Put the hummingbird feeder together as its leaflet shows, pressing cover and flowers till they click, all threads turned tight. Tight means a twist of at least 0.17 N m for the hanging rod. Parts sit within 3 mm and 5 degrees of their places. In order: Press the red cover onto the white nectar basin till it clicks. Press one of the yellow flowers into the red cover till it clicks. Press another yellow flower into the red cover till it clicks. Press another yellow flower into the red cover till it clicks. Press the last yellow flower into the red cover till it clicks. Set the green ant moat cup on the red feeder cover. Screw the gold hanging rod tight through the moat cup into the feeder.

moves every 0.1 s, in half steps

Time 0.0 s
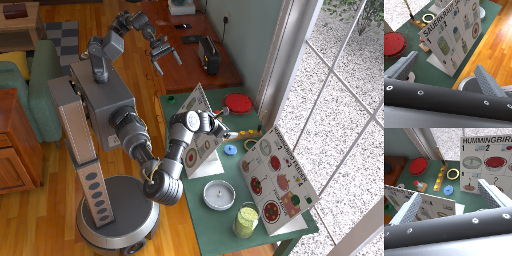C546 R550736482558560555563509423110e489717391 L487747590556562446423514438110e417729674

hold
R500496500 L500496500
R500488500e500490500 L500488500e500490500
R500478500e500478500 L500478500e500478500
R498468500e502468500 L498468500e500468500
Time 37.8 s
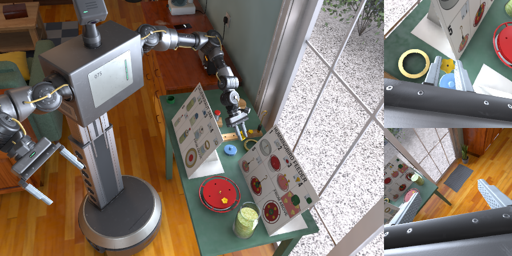C546 R427683369573560467453509412110e319664390 L584797517541574447421500439026e536716609

L529456404505452503500
L528458402503450503500
L528460402505450503500
L526464400505448503500
L522468399503446503500
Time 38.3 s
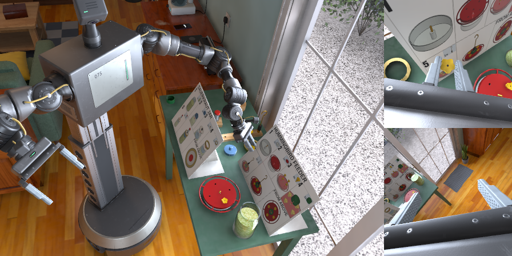C546 R427683369573560467453509412110e319664390 L592786491557577471456499410026e546721579

L513476399503444503500
L501488398502442502500
L483502401502444498500
L463524412501448496500
L445544426501452494500
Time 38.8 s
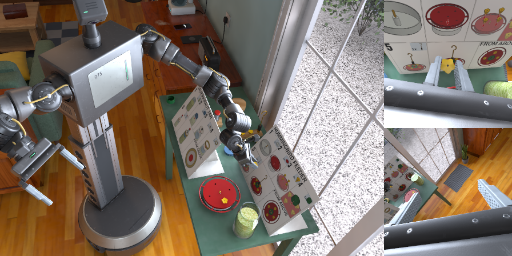C546 R427684369573560467453509412110e319664390 L588786466565576501502499400026e541725534

L429560444502460491500
L420568460504468489500
L413570475502474491500
L407566487501476494500
L401554507502484498500
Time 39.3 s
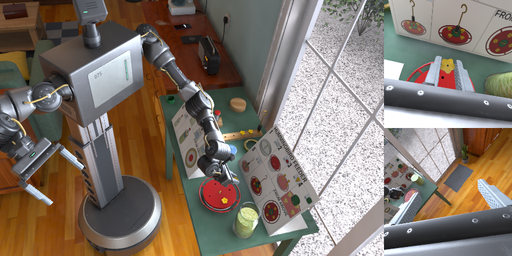C546 R427684369573560467453509412110e319664390 L567803458567571520529500404026e522735511

L401544523500490500500
L415536532e454578534
L433530533500498502500e458576542
L460528525
L482526512
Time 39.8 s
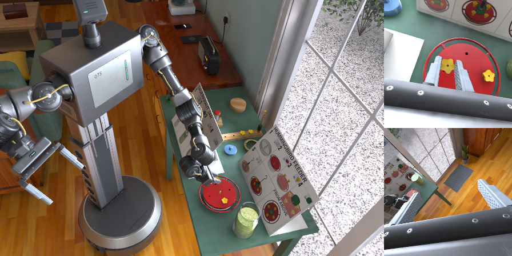C546 R427683369573560467453509412110e319664390 L549811464566572522531500405026e511752517

L497516503500500502500
hold
hold
hold
hold
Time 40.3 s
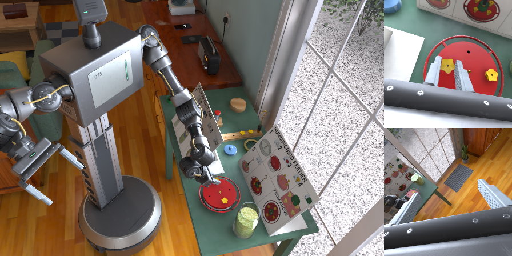C546 R427683369573560468453509412110e319664390 L549812465566572522531500405026e511752517

hold
L500506500
L500512500
L500512500
L500512500
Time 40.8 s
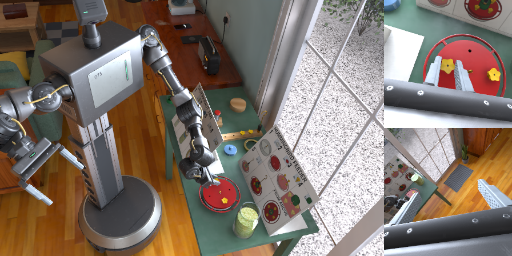C546 R427684369573560468453509412110e319664390 L549814464566572522531500405026e512751517

L500512500
L500508500
L500506500
L500504500500500500500
L500504500
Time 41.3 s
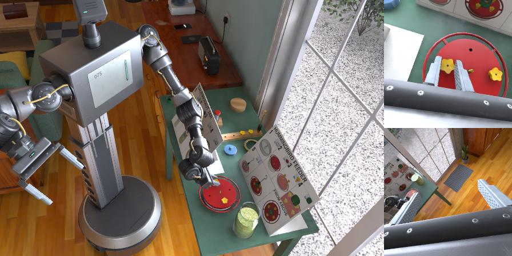C546 R427683369573560468453509412110e319664390 L549816464566572522532500405026e512750516

hold
hold
L500510500
L500518500
L500520500
L500524502
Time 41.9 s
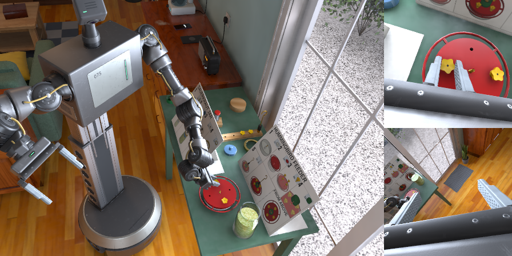C546 R426683369573560467453509412110e319664390 L549817464567571522532500405026e512750515

hold
hold
L500508502
L500502502
L500496502
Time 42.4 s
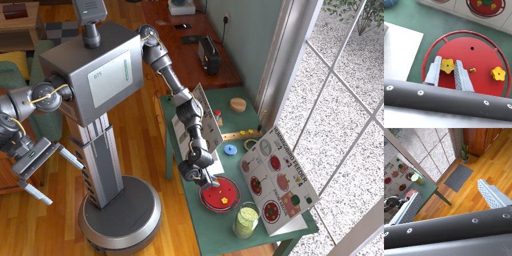C546 R427684369573560468453509412110e319664390 L549818464566572522532500405026e512750516

L500492500
L500492500
L500494500
hold
hold
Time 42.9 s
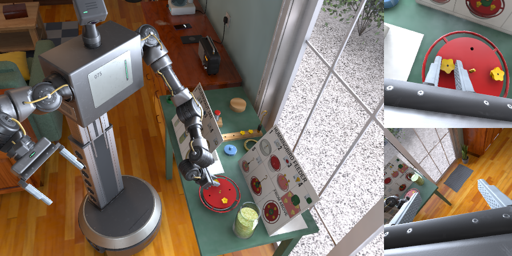C546 R427683369573560468453509412110e319664390 L549817464566572522531500405026e512750516

L500504500
L500506500500500500512
hold
hold
L498500500
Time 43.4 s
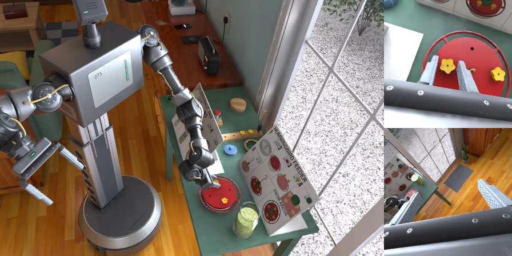C546 R427683369573560468453509412110e319664390 L549817464566572522532500405038e512750516

hold
hold
hold
L496482499
L495462495
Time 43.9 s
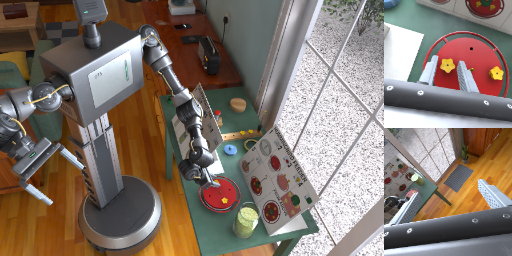C546 R427683369573560468453509412110e319664390 L548815464566572522531500405038e512750516

L517444484500500498500
L547434472501500496500
L578428463503500493500
L597428465503504493500
L607430485502512498500
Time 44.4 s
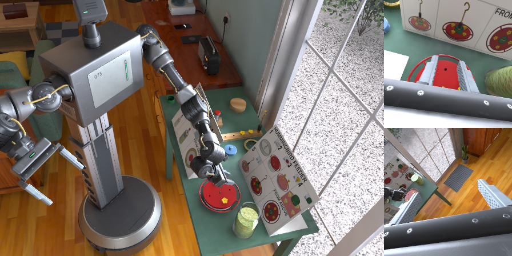C546 R427684369573560468453509412110e319664390 L565798457569569522529501404038e517740510

L608432510498520500500
L607436533497528503500
L601442552499534504500
L591448571499540504500
L575456584498546502500
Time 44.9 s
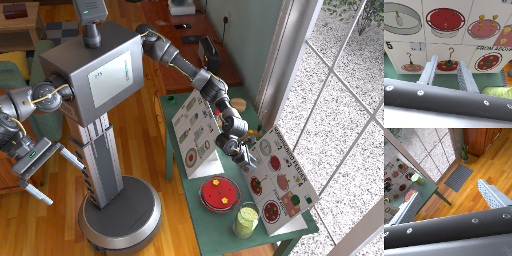C546 R427683369573560468454509412110e319664390 L591782469570571500501500400038e538727529

L553466603500550498500
L529476617499552496500
L505488622499552496500
L491498622497552495500
L485514622495548495500
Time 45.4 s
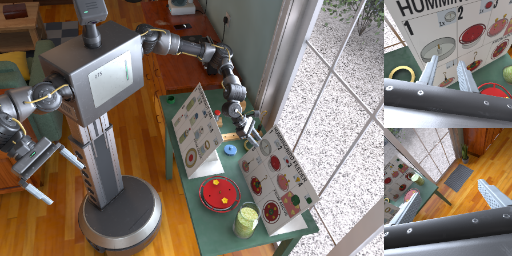C546 R427683369573560468454509412110e319664390 L595778499566568468457500410038e547716580

L485526620495544495500
L486540615495542495500
L487552613495538495500
L490562608497532497500
L492572606498528498500
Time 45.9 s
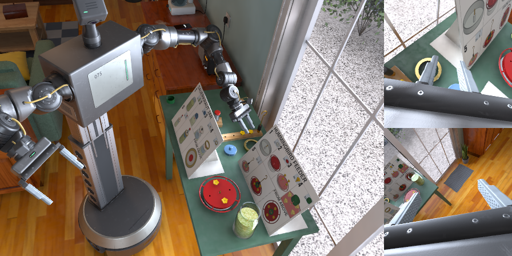C546 R427683369573560468454509412110e319664390 L592791528554565446429500429038e535711614

L493580600498526498500
L494584597498524498500
L493576583500520500500
L495564571500516500500
L496546548500510500500
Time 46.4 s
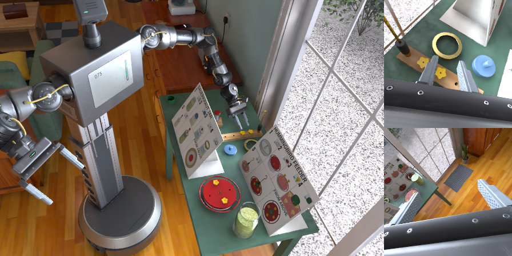C546 R427683369573560468454509412110e319664390 L590810550543564437417500444038e529715619

L498528529500506500500
L499512513
hold
hold
hold
L505514495
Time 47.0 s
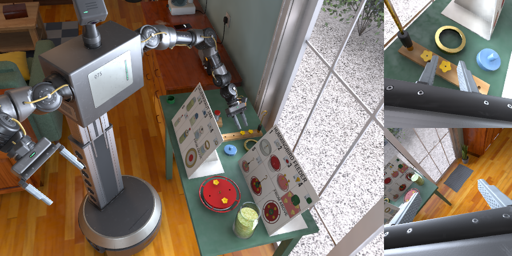C546 R427683369573560468453509412110e319664390 L590812552542564436416500445038e529717619

L508528488
L507538486
L506540491
L501532496
L500522498
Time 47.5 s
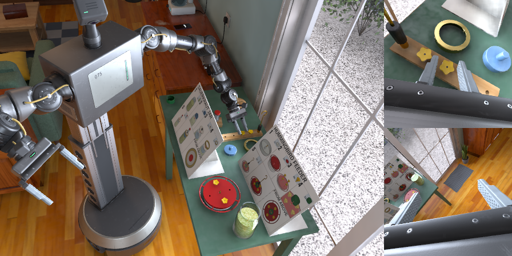C546 R427684369573560468453509412110e319664390 L591821550542564436416500445038e530725613

hold
L498504500
hold
L500500500500500500478
hold
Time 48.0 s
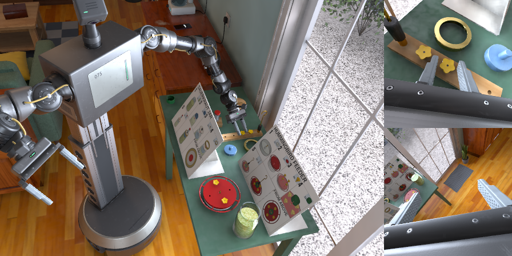C546 R427683369573560468453509412110e319664390 L591822550542564436417500445037e529726613

L500500500
hold
hold
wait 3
L500484500
L499466496
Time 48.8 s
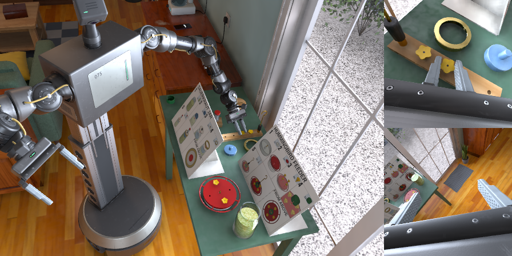C546 R427683369573560468453509412110e319664390 L591821550542564436417500445026e529725613

L498450480
L493440458
L491430437500498498500
L488424423498496498500
L490424416498494500500e517468492
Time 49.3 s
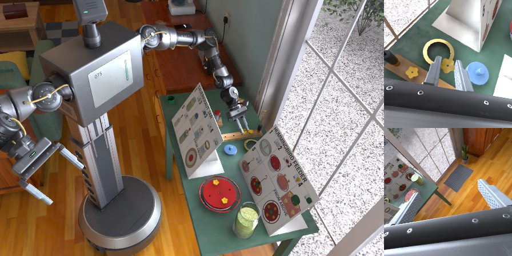C546 R427683369573560467453509412110e319664390 L589805538544563436418500443026e531716617

L494426413500490502500
L499430410503484503500
L503436409505478505500
L509440408508468507500
L513446407510460510500
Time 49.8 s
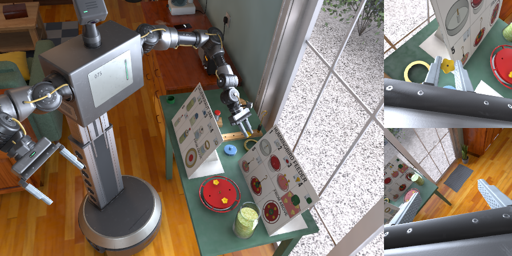C546 R427683369573560467453509412110e319664390 L590788515552567447429499430026e538712607

L514456403511456512500
L515468399511452512500
L513484395509448514500
L506496394507444515500
L496514396507444513500
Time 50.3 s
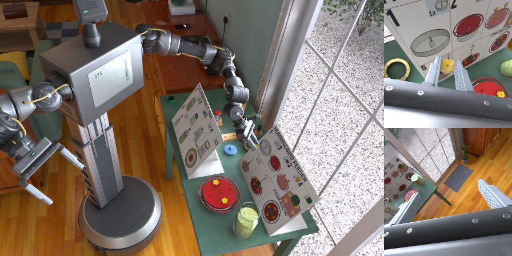C546 R427683369573560467453509412110e319664390 L593780489560576476465499406026e549715568

L487530399504446511500
L470546406503450505500
L454556418502454500500
L439566435500464492500
L430570447501472484500
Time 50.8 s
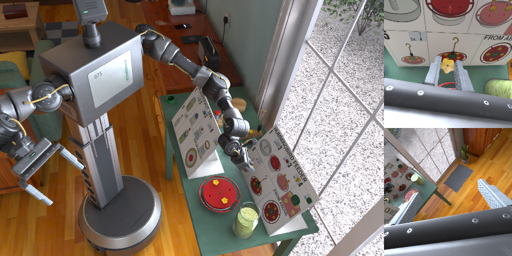C546 R427684369573560467453509412110e319664390 L585791466562578503506500400026e538723525

L424574461502476479500
L424570469504480479500
L433564475504486481500
L447554481503490483500
L467542489502494489500
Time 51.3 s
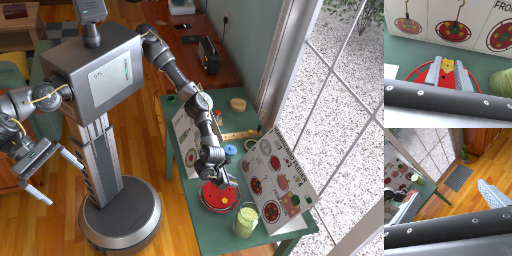C546 R427684369573560467453509412110e319664390 L568808457574565516522500402026e519734508

L485532497
L498518500
hold
hold
L500500500500498500500
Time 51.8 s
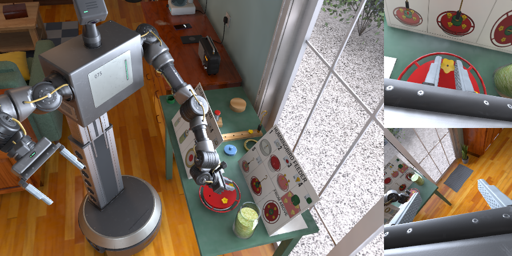C546 R427683369573560468453509412110e319664390 L566812457575564517522500403026e516736505

hold
hold
L502504500
L502508500
L502512500
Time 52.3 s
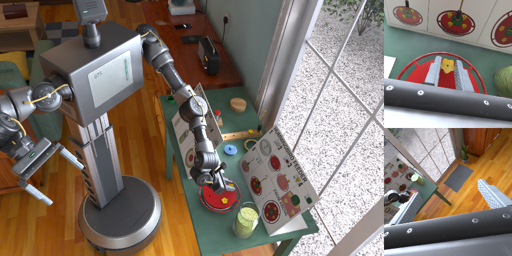C546 R427683369573560468453509412110e319664390 L566813456575564518524500403026e515736504

L500512500
L498512500
L500510500
hold
L500504500
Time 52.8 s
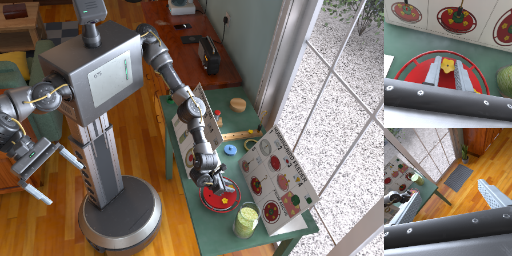C546 R427683369573560468453509412110e319664390 L566815456575564518524500403026e513737503

hold
hold
L500510500
L500518500
L500522500
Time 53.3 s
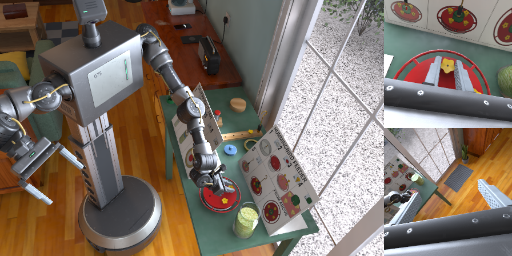C546 R427683369573560468454509412110e319664390 L566816456575563518524500403026e512737503

L500524500498502502500
hold
hold
L500508500
L500502500
